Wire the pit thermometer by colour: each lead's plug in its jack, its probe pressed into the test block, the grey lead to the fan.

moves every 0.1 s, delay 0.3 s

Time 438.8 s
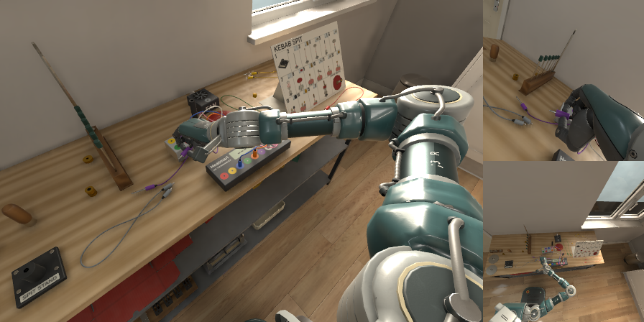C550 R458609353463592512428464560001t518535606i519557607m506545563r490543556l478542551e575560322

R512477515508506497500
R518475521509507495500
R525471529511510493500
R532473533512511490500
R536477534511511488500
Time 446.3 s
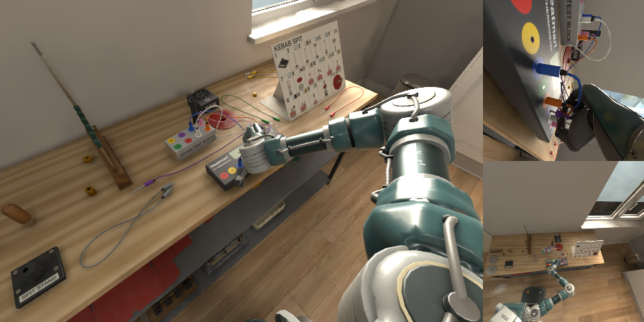C550 R516634385562559552436500577001t518534606i519557608m506545563r490543556l478542551e572563323

hold
Ri502491495
hold
hold
Rt501507497i501492496
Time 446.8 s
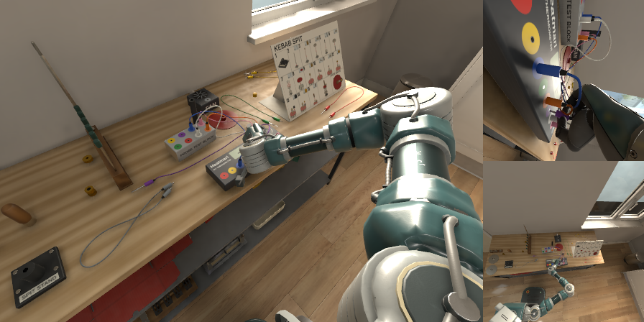C550 R516634385562559552436500577001t518534606i519556608m506545563r490543556l478542551e572563323

hold
R500498499
R500497499
R499497499
R498498498
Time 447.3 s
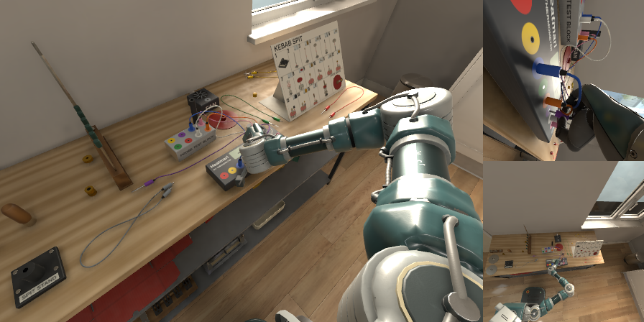C550 R516634385562559552436500577001t518534606i519556608m506545563r490543556l478542551e572563323

R498500498
hold
R499501499
R499501498
R499501498
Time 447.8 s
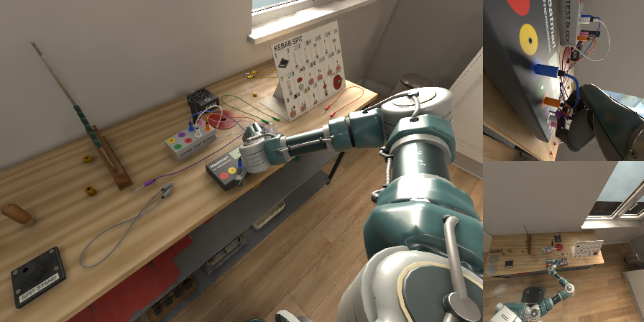C550 R516634385562559552436500577001t518534606i519556608m506545563r490543556l478542551e572562323

R500501498
R500501499
R500502498
hold
R500499499t501509496i501491495
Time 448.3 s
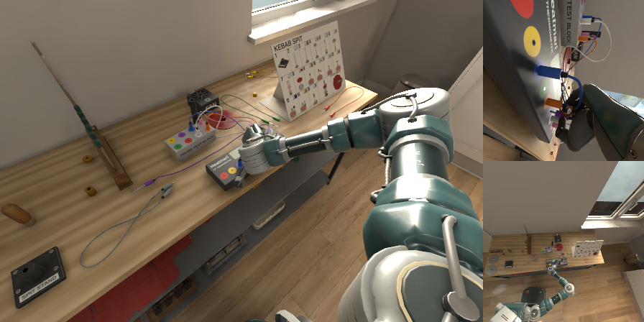C550 R516634384562559552436500577001t518534606i519556608m506545563r490543556l478542551e572563323

Rt501510495i502490494
R500499499
hold
hold
hold
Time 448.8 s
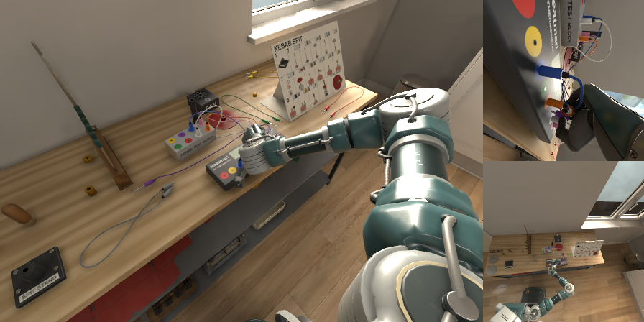C550 R516635384562559552436500577001t517534606i519556608m506545563r490543556l478542551e572563323

Rt501511495i499489494
R499500497t501513493i500487492
R499500496500500499500
R498500495t501508496i502492496
R497500494t501507497
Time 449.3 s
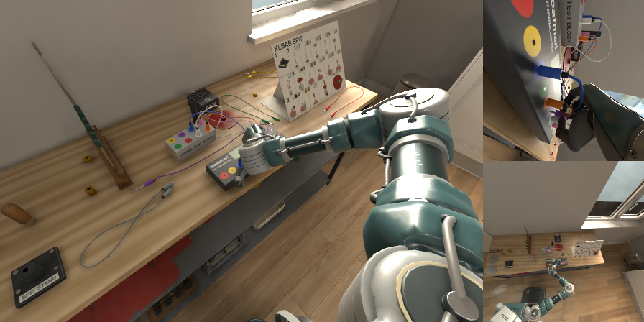C550 R516635384562559552436500577001t517534606i519556608m506545563r490543556l478542551e572563323

R498501495t501509496i502491495
R499502496t501511495i501489494
Rt501513493i501487492
Rt502514493i503486492
Rt502515492i504484490
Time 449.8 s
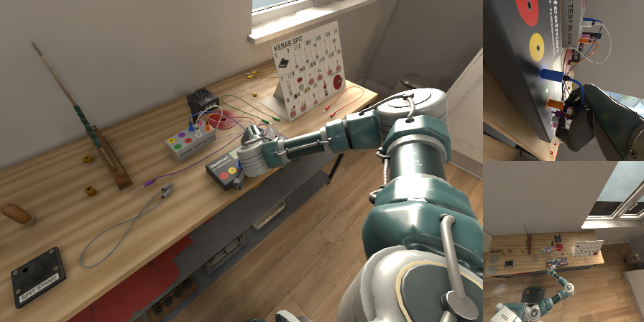C550 R515635383562559552436500577001t518534606i519557609m506545563r490543556l478542551e571563323

Rt502516491i502483488
Rt502515492i504484490
Rt501512494i503487492
Rt501514493i503485491
Rt502516491i504483489
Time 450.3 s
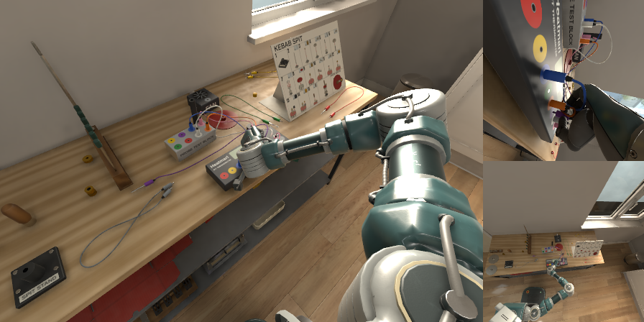C550 R515635382562559552436500577000t518535606i518557609m506545563r490543556l478542551e571564323

R500500498t504524484i506476482
R500501498t504526482i506475479
R499502498
R499504498t504526481i507474478
R500505498
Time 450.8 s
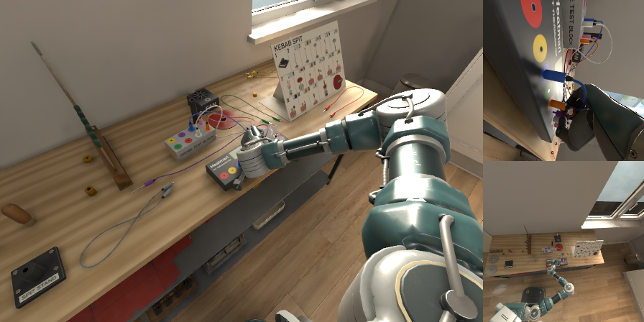C550 R515635383562559552436500577000t517535606i518557609m506545563r490543556l478542551e571564323

R500505497499499500500
R500505497
R501506498
R501506498500500500500
R500505497
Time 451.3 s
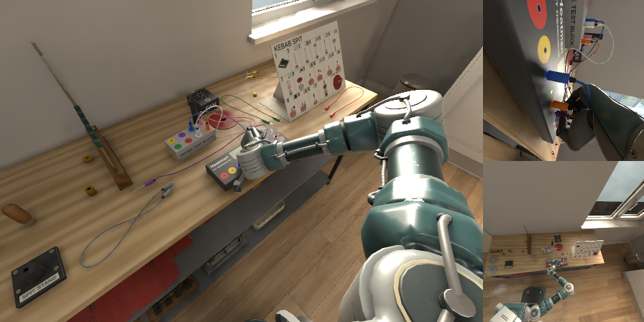C550 R515637383562559552436500577000t517536606i518557609m506545563r490543556l478542551e571564324

R501506498
R501506498
R501508498
R501509498
R501510498
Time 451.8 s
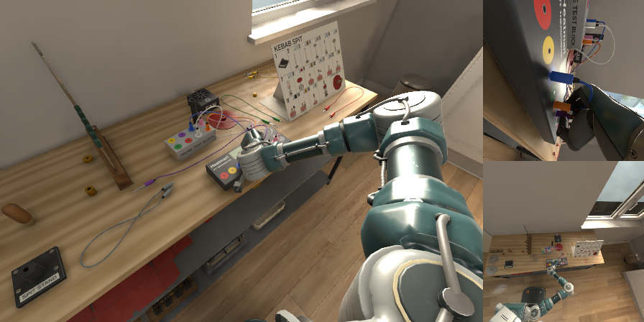C550 R515638383562559552436499577000t517536606i518557609m506545563r490543556l478542551e571565324

R501511498
hold
R501511498
hold
hold
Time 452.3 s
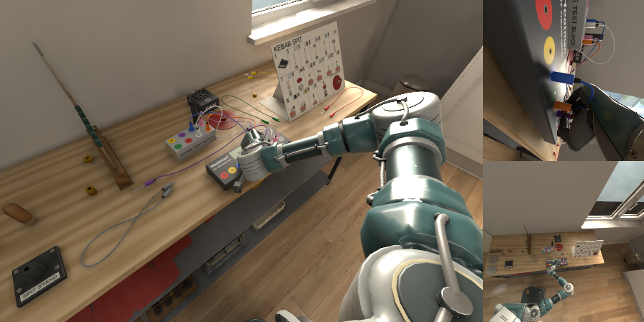C549 R514638383562559552436499577000t516536606i518558609m506545563r490543556l478542551e570565325

R501505498t505524484i506474480
R500500499t504514493i504485488m500499504r500499502l500500502
R500499499t502498499i500501496m500498508r500498506l501497505
Rt502490500i499510498m500499507l500499506
Rt501489501i499512500m500500505r500499504l500499504
R499498498t501489502i499511501r500500502l500500502
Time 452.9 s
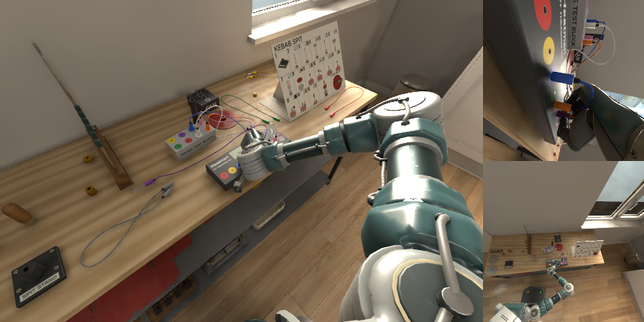C550 R514638383562559552436500577000t516536606i518558609m506544564r490543557l478542552e571565324

R499494498499500501500t500496501i500504501m500500504r500500502l500500502
R498490497498500502500i500499500r500500502
R496484496496500505500t500501500i500498500r500500502
R493478495495501507500r500500502l501500501
R488473493493501509500e509486496
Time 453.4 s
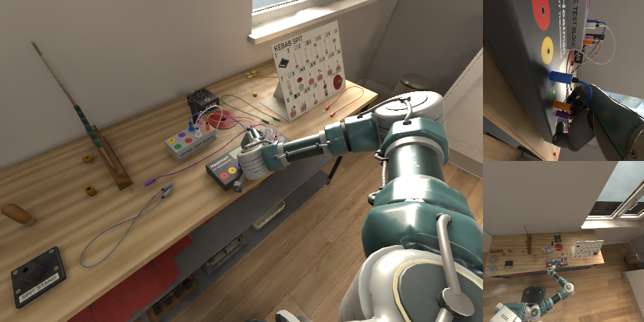C550 R514637382561561551436501577016t518525607i517569608m506543573r490541563l478540558e572564323

R483471490491501510500r500499501e507486497
R476469487489501513500r500499501l500499501e503485499
R470469486487501515500
R463470484485501517500
R458473483485501518500
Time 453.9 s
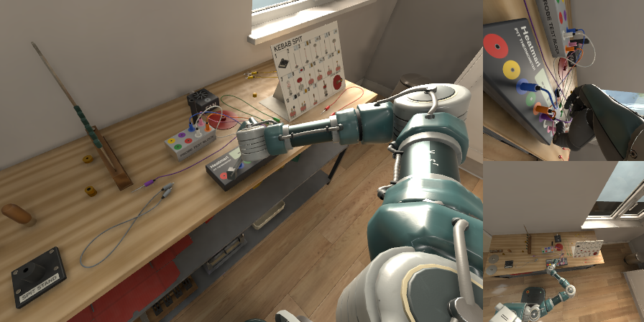C550 R509626379553574543436501577015t518525607i517568608m506543574r490541565l479540559e575560321

R461481485487502516500
R467489488490501512500
R472494490491501510500
R473495489492501510500
R472498490492501510500
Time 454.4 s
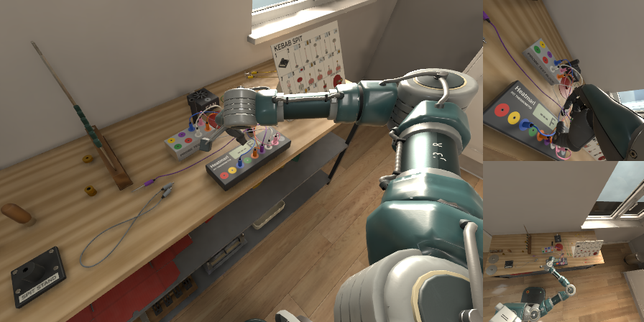C550 R490614371530593522438501578015t518525607i517568608m506543574r490540566l478539560e572554323

R471502490492501510500e487501507
R470504491493501510500e487502506
R470505491493501510500e487503506
R471507491492501510500
R471508492492501510500
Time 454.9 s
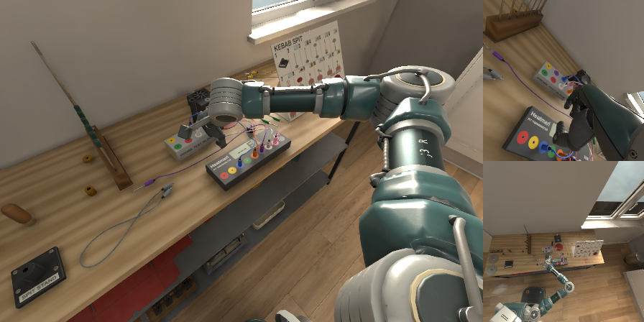C550 R475614366513599508439502579015t518525607i517568608m506543574r490540566l478539560e566555326

R472510492493501510500
R472511492493501510500
R473513491493500510500
R474514492493500509500
R474515493493501509500
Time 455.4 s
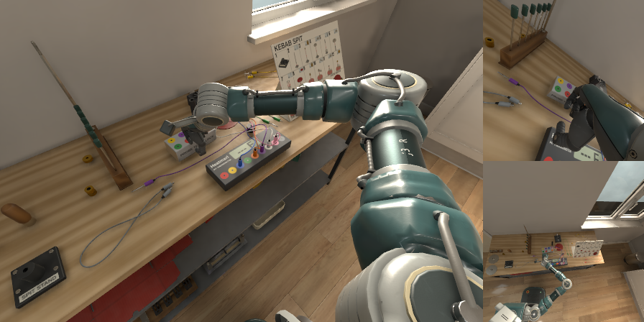C550 R458618362494600494440502580015t518525607i517568608m506543574r490540566l478539560e558559330

R473516493493501510500
R470522492492501511500e484517502
R467528491491501513500e482521501
R469530491491501513500e482523500
R473529492492501511500
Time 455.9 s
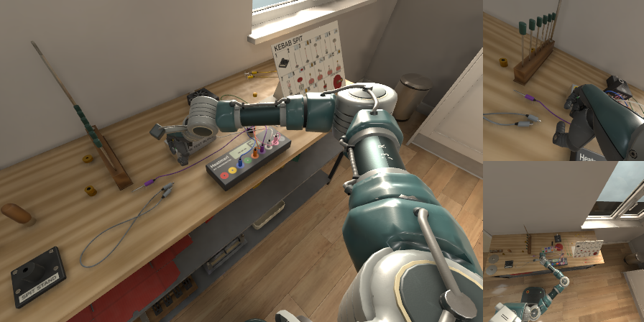C550 R444627358478596481440502580015t518525607i517568608m506543574r490540566l478539560e551566332

R480524494494501508500
R484519495496501506500
R490513497498501504500
R494509498499500503500
R498505498
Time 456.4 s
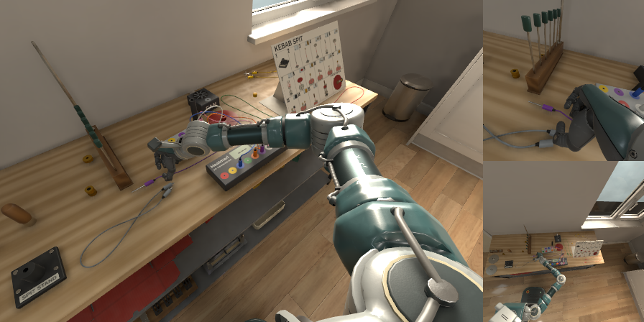C550 R432639355463588470441503581015t518525607i517568608m506543574r490540566l478539560e544575331

hold
hold
R500499499
hold
R498500499
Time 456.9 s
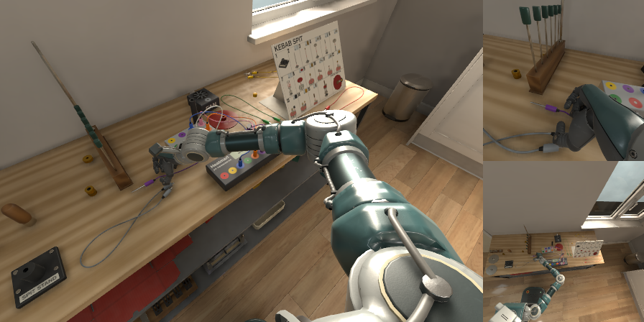C550 R429643354459586468441502581015t518525607i517568608m506543574r490540566l478539560e542579331

R494500498
R488501497
R481503496501501500500
R479505496501501501500
R481507496
R487507497
R493506497
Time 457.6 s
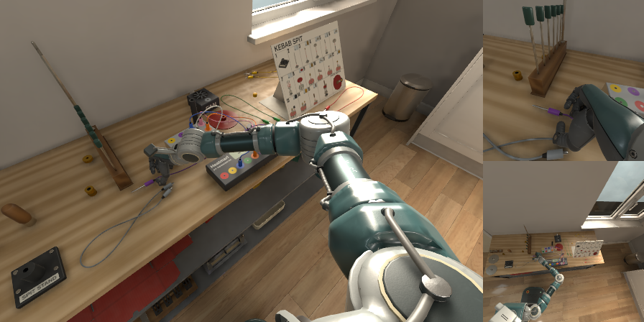C550 R425643354459586469441501581015t518525607i517568608m506543574r490540566l478539560e538580331

R498504498
hold
hold
hold
R499500499
